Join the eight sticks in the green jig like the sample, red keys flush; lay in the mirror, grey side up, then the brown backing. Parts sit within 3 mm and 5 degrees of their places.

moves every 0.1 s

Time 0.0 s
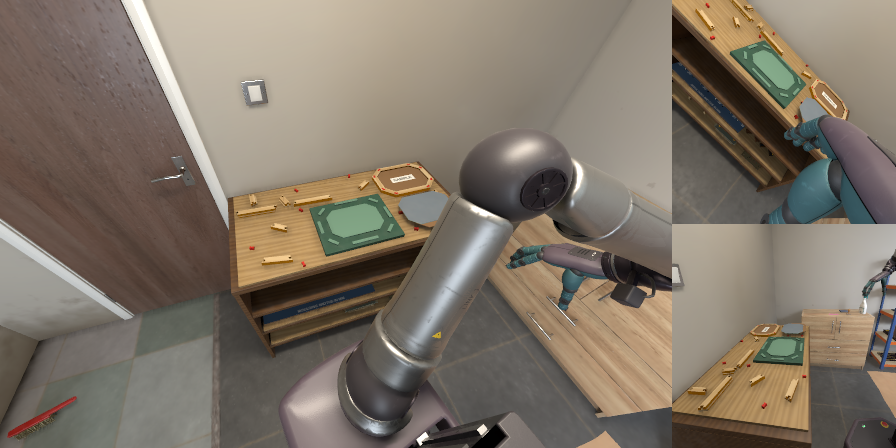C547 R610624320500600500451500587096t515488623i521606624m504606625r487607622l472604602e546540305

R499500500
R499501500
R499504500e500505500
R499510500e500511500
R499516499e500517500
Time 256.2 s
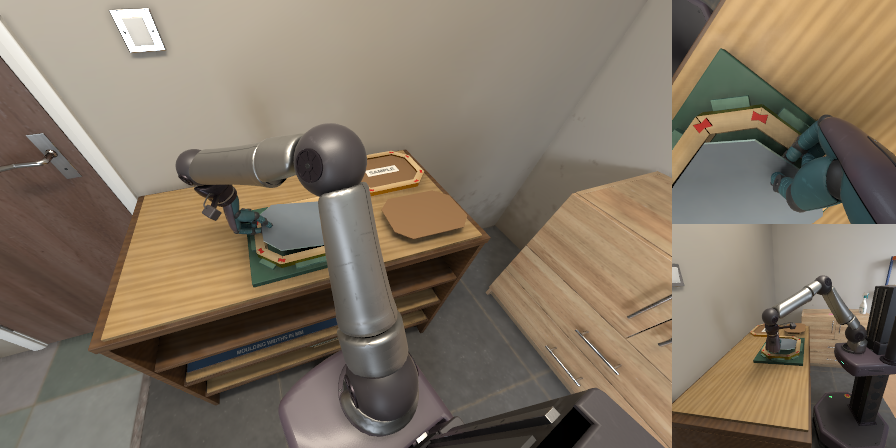C547 R451630369577558526444581484000t517542622i516555624m507545563r490543556l478542551e498548323

R507502502493500517500
R507502502494500514500
R506501501495500511500
R506501501496500508500t503511496
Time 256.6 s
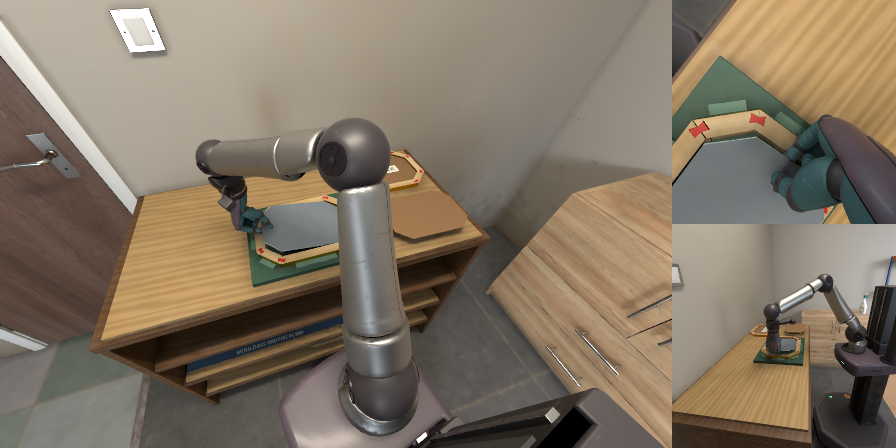C547 R452631369566571522432570479000t517542622i516557624m507545563r490543556l478542551e506546323

hold
R505501501498500503500
hold
hold
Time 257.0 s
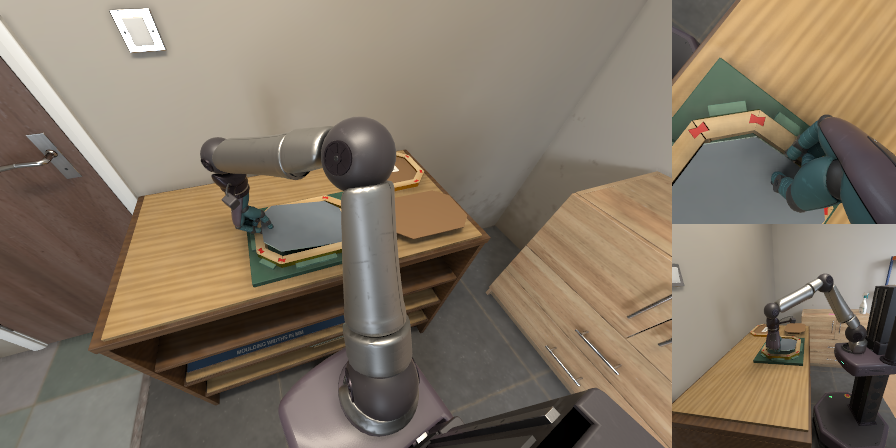C547 R452631369564574521430568478000t516542622i516558625m507545563r490543556l478542551e508545323

Rt502510497
R504502501500500500500t503514495i505476490
R502503500501500498500t504523488i507467482
R499503498502500495500t504525487i507466481
R496503497503501491500i507467482
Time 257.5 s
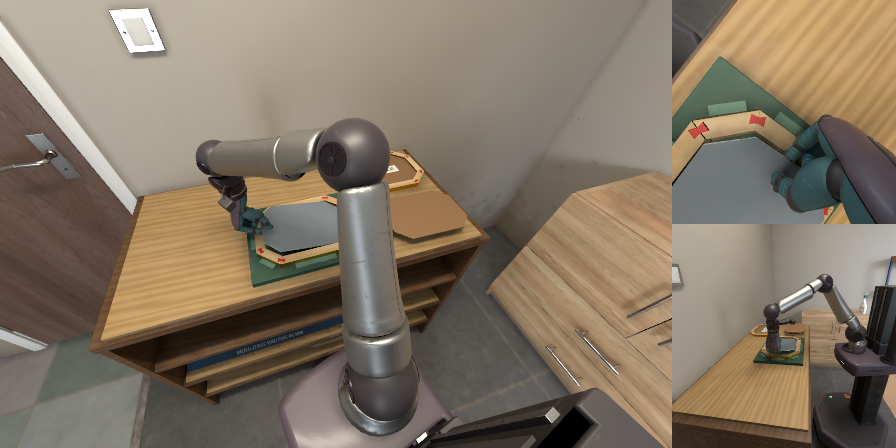C547 R451631369568570522433572479000t517542622i517556624m507545563r490543556l478542551e506546323

R494502496504501488500i507469483
R494500496506500485500
R495498497507500484500
R497496498509500483500
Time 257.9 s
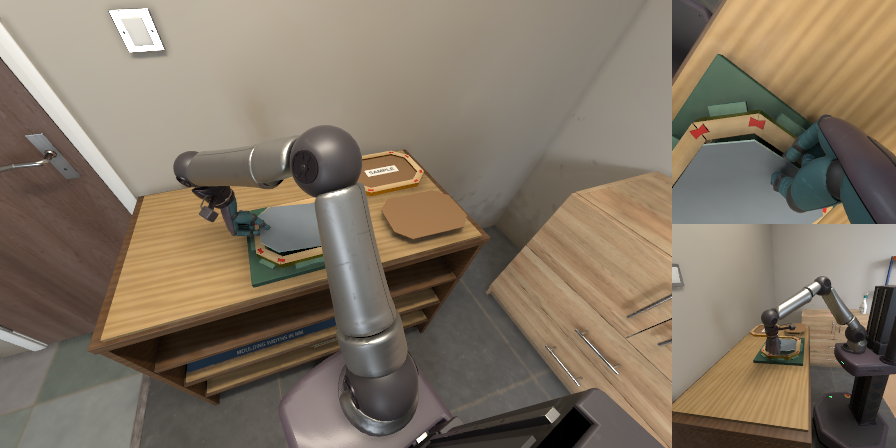C547 R450631368580554526448584485000t517542622i517554624m507545563r490543556l478542551e497549323

R499496499509501482500
R501495499510501482500
R501495499510501482500t504527486
R502495499510501483500
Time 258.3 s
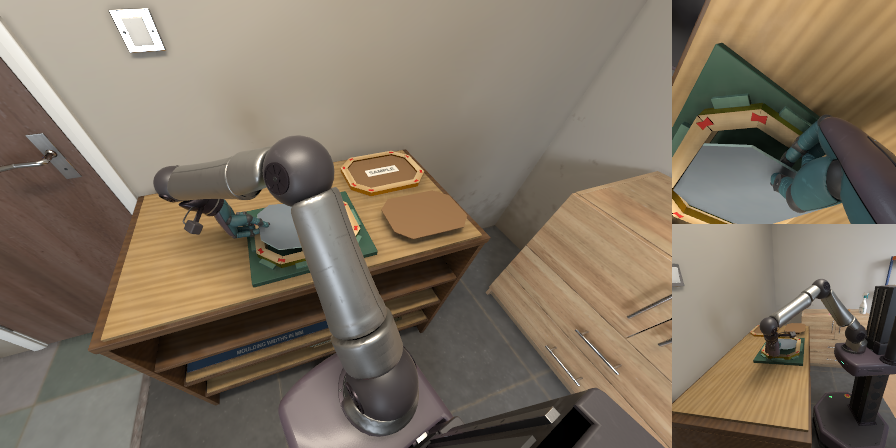C547 R450628368590532530468595496000t517541623i517553623m507545563r490543556l478542551e487552323

R502495500511502483500
R502495500512502483500
R502494500512502483500
R502495500511502485500e482512500
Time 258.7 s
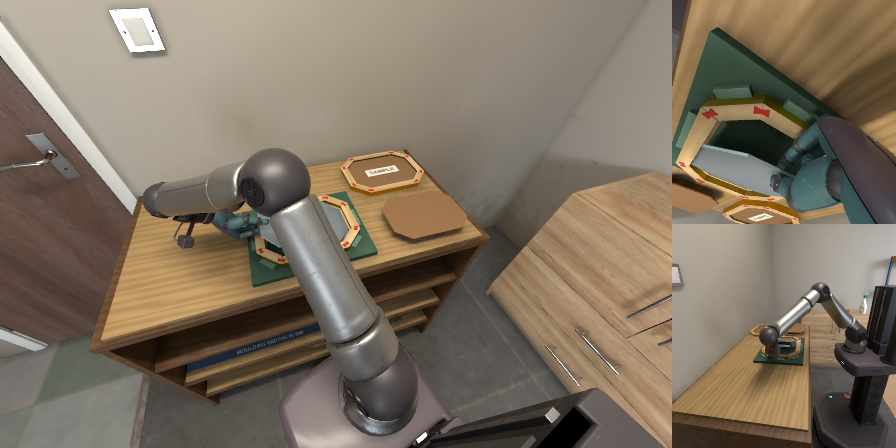C547 R450626368595508531488599511000t516540623i517551623m507545563r490543556l478542551e479556321

R502495500510502488500e486511500
R503496500507501491500t505530484i506474485
R502497500505501494500
R502498500503500496500
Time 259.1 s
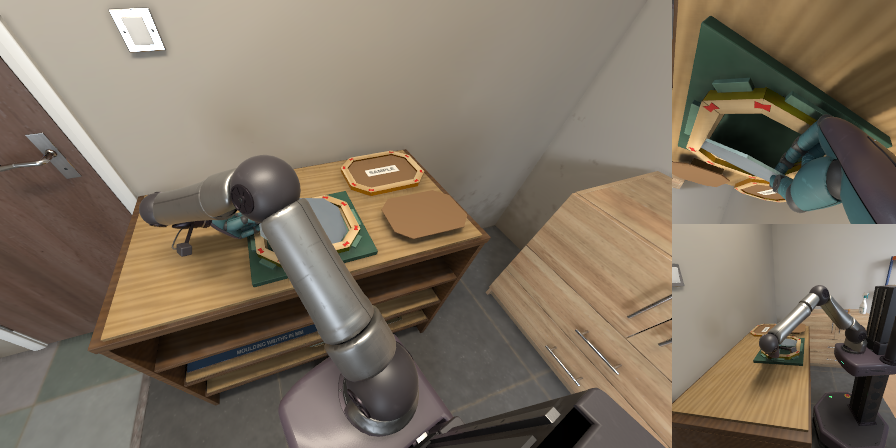C547 R451624368595496529498598519000t517540623i517551623m507545563r490543556l478542551e474558321

hold
hold
hold
R502499500
R504499500
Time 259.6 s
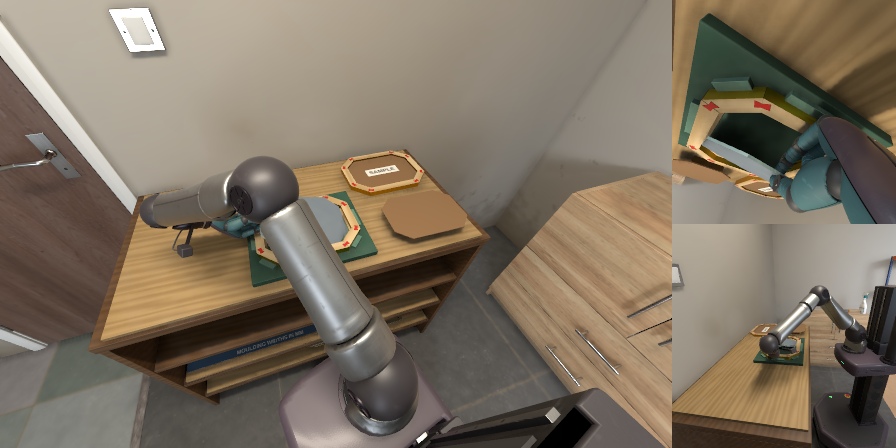C547 R451624368595495530499598520000t517540623i517551623m507545563r490543556l478542551e474559321

R505499500
R505499501
hold
hold
